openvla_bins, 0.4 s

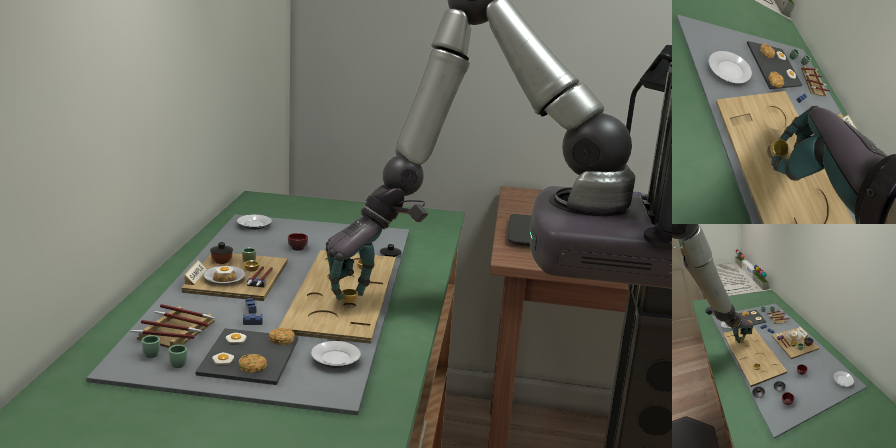R 26 125 1533, -2 94 34, -89 14 -43, 15, tips 15 26 124, 15 68 125, 7 45 65, -10 42 58, -22 41 52. Base. Camera 689, 3 -94 -34

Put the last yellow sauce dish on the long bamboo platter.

128 133 131 129 127 130 0 128 128 128 128 128 128 128 128 128 128 128 128 128 128 128 128 128 128
